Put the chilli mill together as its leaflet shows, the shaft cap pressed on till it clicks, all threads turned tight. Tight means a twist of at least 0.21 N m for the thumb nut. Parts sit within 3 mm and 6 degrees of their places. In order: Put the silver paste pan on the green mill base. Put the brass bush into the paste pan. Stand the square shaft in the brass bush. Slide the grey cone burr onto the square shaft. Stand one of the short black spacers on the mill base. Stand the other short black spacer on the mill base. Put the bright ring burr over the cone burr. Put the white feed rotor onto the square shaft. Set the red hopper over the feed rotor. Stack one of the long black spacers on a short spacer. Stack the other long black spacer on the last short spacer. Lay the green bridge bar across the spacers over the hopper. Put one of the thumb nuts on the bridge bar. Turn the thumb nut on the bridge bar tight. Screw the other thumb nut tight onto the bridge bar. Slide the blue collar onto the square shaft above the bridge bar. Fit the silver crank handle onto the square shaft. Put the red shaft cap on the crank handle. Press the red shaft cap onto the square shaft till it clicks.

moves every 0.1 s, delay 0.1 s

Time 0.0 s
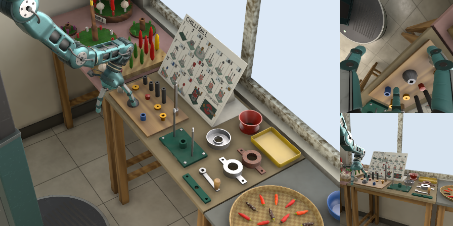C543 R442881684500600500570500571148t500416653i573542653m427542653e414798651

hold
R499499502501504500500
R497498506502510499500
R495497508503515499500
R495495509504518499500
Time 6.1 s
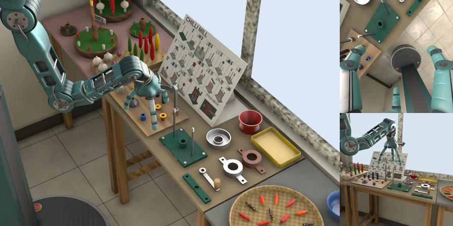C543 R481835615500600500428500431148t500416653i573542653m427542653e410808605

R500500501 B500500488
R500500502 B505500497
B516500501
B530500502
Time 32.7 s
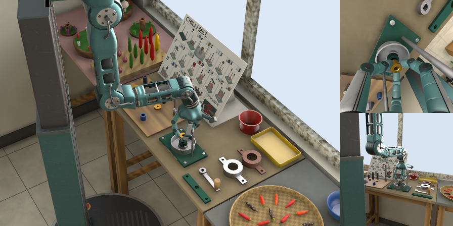C543 R513878629477596484420472447020t500483652i517510652m484509652e449810610

Ri490496496m510497496
R500503500i490496496m510497496
R500505500499500501500i490496496m510498496
R500505500i490496496m510498496
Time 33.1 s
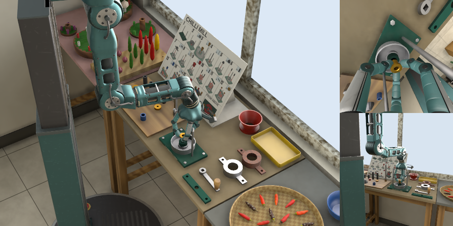C543 R513878629477596484420472447020t500483652i517510652m484509652e449810610

R500505500i490496495m510498496
Ri490496495m510498496
Ri490496495m510498496
Ri490496496m510498496
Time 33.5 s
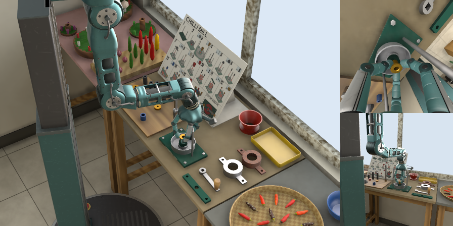C543 R513880629476596483420471447020t500483652i517510651m484509652e450810610

Ri490496496m510498496
Rt500503499i493497497m507498497
Rt500501499i497499499m503499499
Rt500499500i501500500m499500500
Rt500499500m499501500
Rt500498500i502501500m498501500
Rt500497500i502501500m498501500
Rt500493500i505503500m495503500
Rt500492500i506503500m494503500
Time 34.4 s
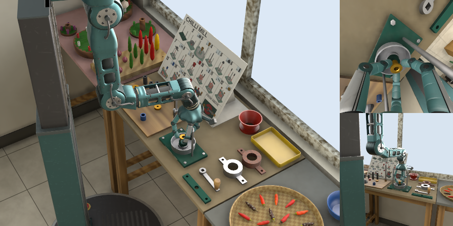C543 R513880629476596483420471447028t500478652i520511652m481511652e450810610

hold
hold
R500499500501500499500
R500496500505500494500
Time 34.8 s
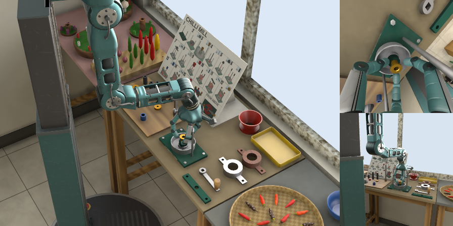C543 R513880629476596483420471447039t500472652i524514652m476514652e450810610

R499491499508500488500
R497488498510500485500i500500501
R497488499510500486500t500502501i499499501m502499501
R499492499507500490500t500504500i497498500m503498500
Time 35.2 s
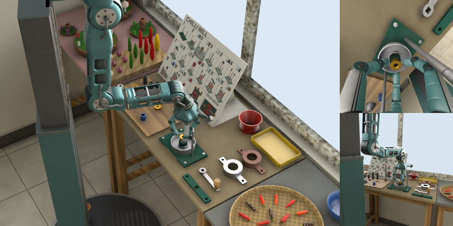C543 R513877629493600495417491445039t500472652i525514652m476514652e440809608

R500496499503500494500t500504500i495497500m504498500
R501499500501500498500t500505500i495497500m505497500
Rt500505500i496498500
Rt500505500i495497500m504498500
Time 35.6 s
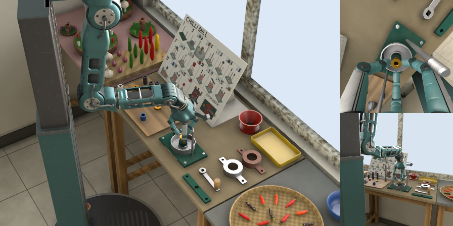C543 R513875629500600500417500444027t500478652i519511653m481511653e433808607

Rt500505500i495497500m505497500
Rt500505500
Rt500505500i495497500m504497500
Rt500505500i495497500m505497500
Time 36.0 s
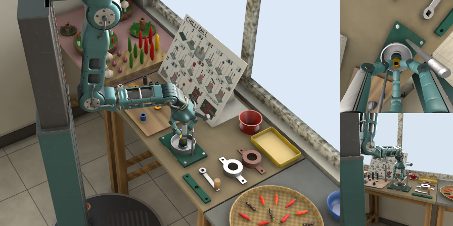C543 R513875629500600500417500444017t500484652i515509653m485509653e434808607

Rt500505500i495497500m505497500
Rt500505500i495497500m505497500
Rt500505500i495497500m505497500
Rt500505500i495497500m505497500
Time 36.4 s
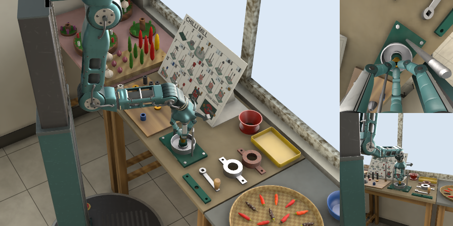C543 R513875629500600500417500444005t500490652i509505653m490506653e434808607

Rt500505500i495497499m505497499
R500503500t500505498i493496496m507496496
R500505500i493496496m507496496
R499506500t500505497
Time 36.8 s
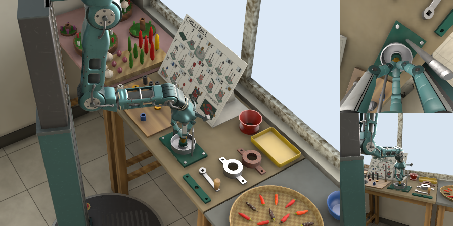C543 R513876629500600500417500444000t500493653i507504653m493504653e434808607

R498506500
R498506499500500501500t500511495i486492492m514492492
R498508499t500522487i473484479m527485479
R498509499t500531477i463479463m537479464
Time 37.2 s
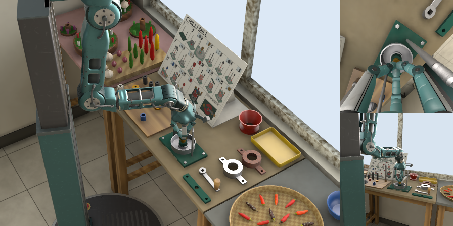C543 R513877629500600500417500445000t500493653i506504653m494504653e434808607

R497510500
R496510499499499502500i464479464
R495511499
R495512499
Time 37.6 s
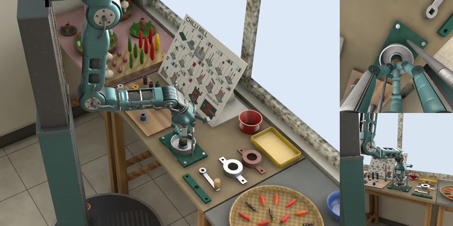C543 R513879629500600500417500444000t500494652i505503652m495503652e434809607

R496512499
R496512499
R495513499
R495513499
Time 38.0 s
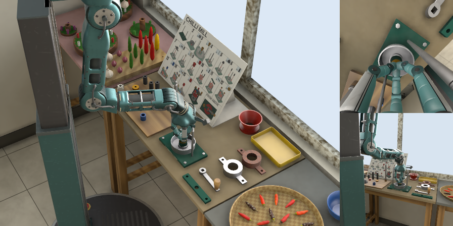C543 R513881629500600500417500444000t500494652i505503652m495503652e435809608

R495513499
R495515499499500503500
R494516499
R493517498
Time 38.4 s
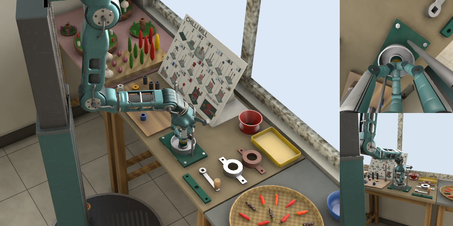C543 R513881629500600500417500444000t500495651i505503652m495503652e435809608

R493519498t500529479
R493519498499500504500
R493518498
R495514499499500503500
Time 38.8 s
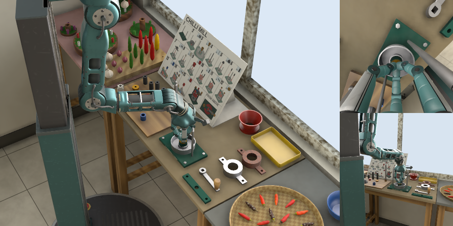C543 R513881629500600500417500444000t500495651i505503652m495503652e435809608

R496510499499500502500
R498505499500500501500
R500501500500500500500
R500497500
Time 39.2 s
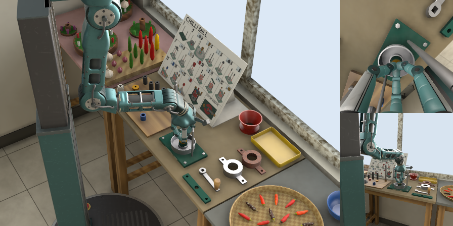C543 R513881629500600501417500444000t500494651i505503652m495503652e434809608

R500494500
R500494500
hold
hold
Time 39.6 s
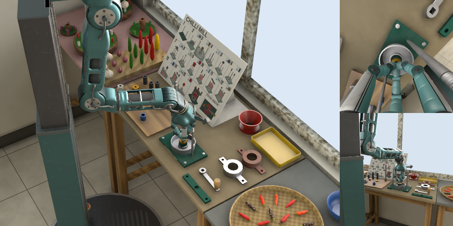C543 R513879629500600500417500444000t500494652i505503652m495503652e434809608

R500497500500499500500
R500480501500495500500t500525482i469482471m531482471
R500462503500491500500t500508493i487492488m513492488
R499451506500487500500t500488500i508505499m492505499
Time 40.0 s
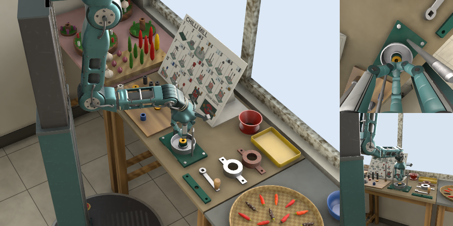C543 R513874629500600500420500440000t500494652i505503652m495503652e434808608

R498450510500485500500t500483501i515509501m485509501
R498453516500483501500
R498458520500483501500t500491501
R497466524500482501500
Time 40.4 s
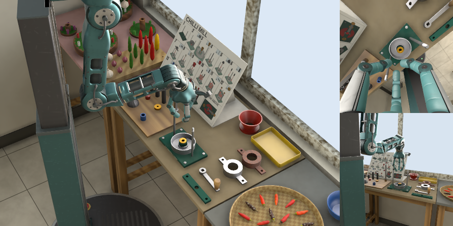C543 R512853634500600500435500424026t500478652i518510653m482510652e436809608

R496473527500482501500
R495481531500482500500m500500499
R495486534500482500500t500501500i499500499
R495492536500482501500m501499499
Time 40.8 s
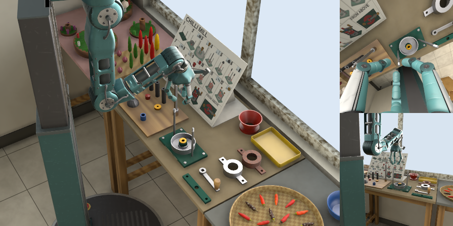C543 R510842648501600499460500408030t500477652i520512653m480512652e446810609

R495495537501482501500m501500500
R495498537501482501500
R494499537501482500500
R495501535501483500500
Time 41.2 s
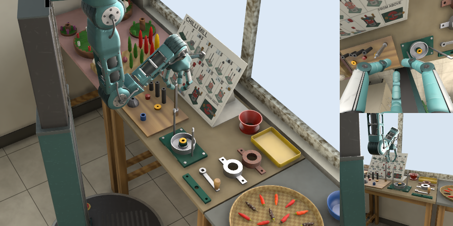C543 R508841661500600500482500402028t500478652i520511652m481511652e452810612

R495503531500484500500
R496506523500488500500
R498508515501491500500
R499506507
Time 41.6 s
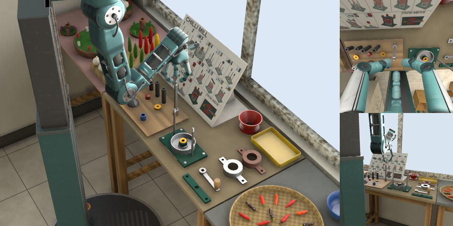C543 R506842673500600499503499400028t500478652i520511652m481511652e458809617

hold
hold
R500500500500500500500
R500502500
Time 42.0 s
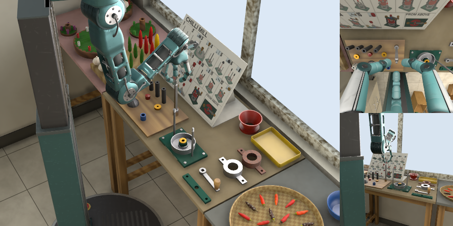C543 R506843674500600500506500400028t500478652i520511652m481511652e459809617

R500513500
R500525499
R500532499
R500534500
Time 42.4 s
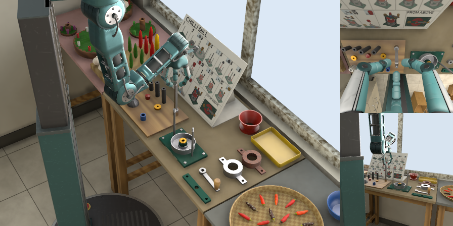C543 R506852674500600500506500400028t500478652i520511652m481511652e457810616

R500534500
R500532500t500502500i498499500m502499500
R500526500t500504500i497498500m504498500
R500518500t500504500
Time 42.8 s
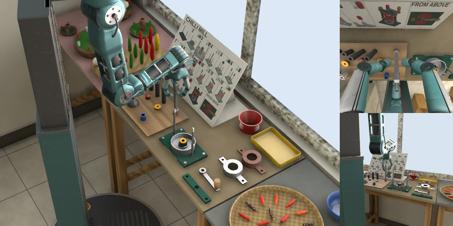C543 R506864674500600500506500400027t500479652i519511652m481511652e456810615

R500509500t500504500i496498500m504498500
Rt500504500i496498500m504498500
Rt500504500m504498500
R500500500t500504500i496498500m504498500
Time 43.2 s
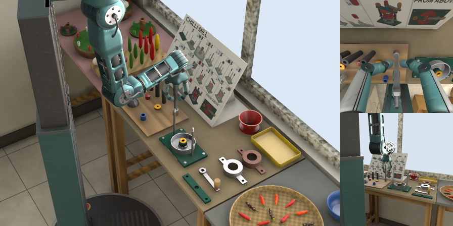C543 R506868674500600500506500400017t500484652i515509652m486508652e455810615

Rt500504500i496498500m504498500
Rt500504500i496498500m504498500
Rt500499500i501500500m504498500
Rt500499500m502499500
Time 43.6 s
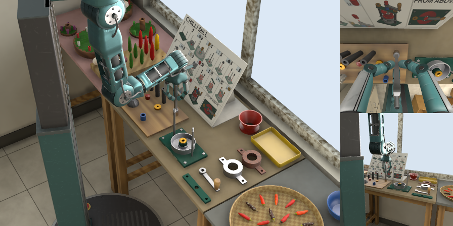C543 R506868674500600500506500400010t500487653i512507653m490506653e455810615

Rt500504498i494497497m504498497
Rt500509497i489494495m508495495
R500497500t500507497i491495496m506496496
R500485500t500507497i491495496m507496496
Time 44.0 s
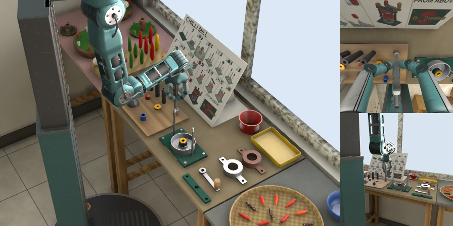C543 R506868674500600500506500400007t500488652i512507652m492505652e455810615

R501471497
R502464485i491495495
R504465470t500508496i490494494m507496495
R506473458t500509496i488493494m508495495
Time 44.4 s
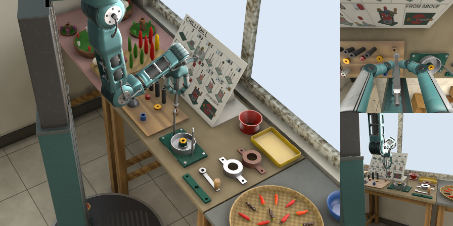C543 R506856670501600500506500400007t500488652i512507652m492505651e455810614

R507481452t500510495i487493493m510494494
R508488449m509495495
R508492448
R508497447499501500500
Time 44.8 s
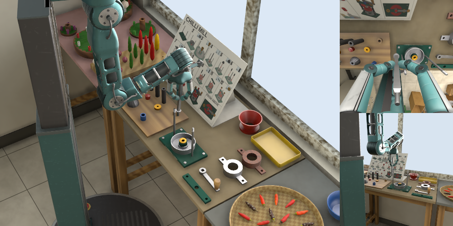C543 R509849650501600501506501400006t500488652i511507652m492504651e451810611

R507503449
R506513459
R505522470
R503524484
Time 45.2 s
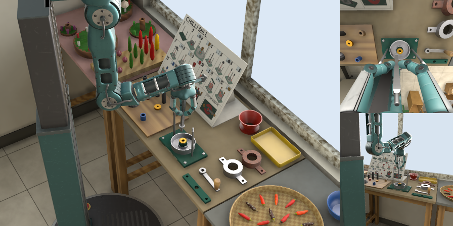C543 R512851631501600501505501400006t500488652i511507652m492504651e449810610

R501518494
R500510500
hold
hold
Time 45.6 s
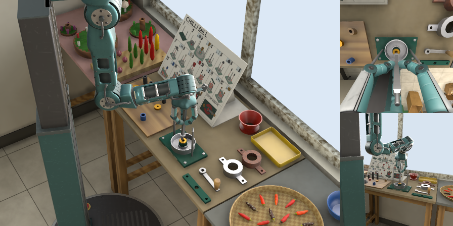C543 R513858628501600500505500400006t500488652i511507652m492504651e448810610

hold
hold
R499500500501500498500
R498501499502500496500i487493492m508495496
R498502499503500496500
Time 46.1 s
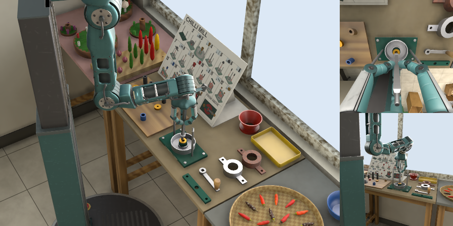C543 R512858628502600501505501400006t500488652i511507652m492504651e447810610

R499503499502500497500
R499504500
R500504500
R500504500
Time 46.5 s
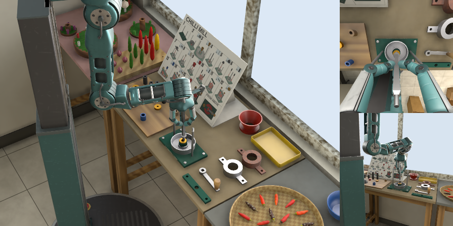C543 R512860628506600503505503400006t500488652i511506652m492504652e444810610

R500506500
R500499500
hold
hold
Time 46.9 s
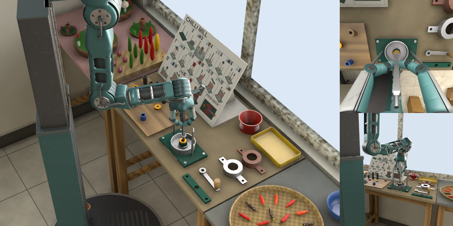C543 R512859628506600503505503400005t500488652i511506652m493504651e444810610

hold
hold
hold
R500496500
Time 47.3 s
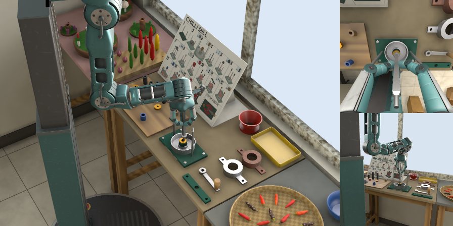C543 R512860628506600503505503400005t500488652i511506652m493504651e444810610

R500494500m506496496
R500495500
hold
hold
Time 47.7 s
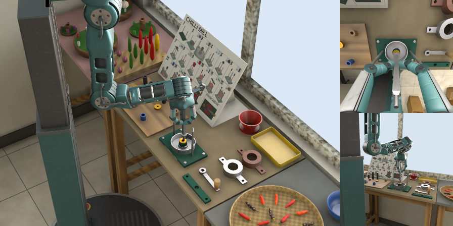C543 R512858628506600503505503400005t500488652i511506652m493504651e444810610

hold
R500501500500499501500
R500503500500499503500
R501504500
R500505500499500502500
